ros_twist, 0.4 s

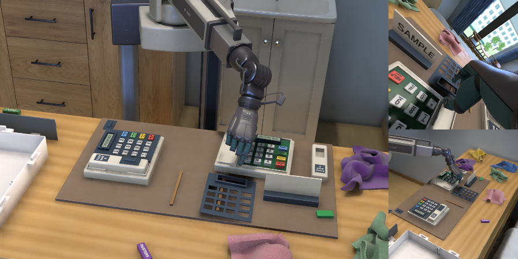R 697 130 88, -4 -12 -99, 95 -30 0, 23, tips 15 18 122, 15 77 123, 7 36 87, -9 32 78, -18 32 70. Base. Camera 1986 -190 1025, -83 12 -54, 12 99 3

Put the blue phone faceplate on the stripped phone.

twist: {linear: {x: 0.064, y: -0.088, z: -0.036}, angular: {x: 0.07, y: -0.02, z: 0.02}}
gripper: {position: 0.023}
thumb: {thumb_x: 0.000, thumb_y: 0.000, thumb_z: 0.000}
index: {index_x: 0.000, index_y: 0.000, index_z: 0.000}
middle: {middle_x: 0.000, middle_y: 0.000, middle_z: 0.000}
ring: {ring_x: 0.000, ring_y: 0.000, ring_z: 0.000}
little: {little_x: 0.000, little_y: 0.000, little_z: 0.000}
cmd_vel: {linear: {x: 0.000, y: 0.000}, angular: {z: 0.000}}
